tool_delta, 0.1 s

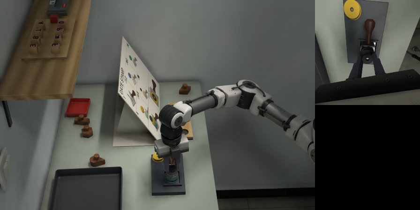R 16 1267 1318, 0 100 -1, 95 0 32, 27. Base. Camera 1351, -2 60 80, 100 3 0

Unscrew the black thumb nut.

R500500500501500444489
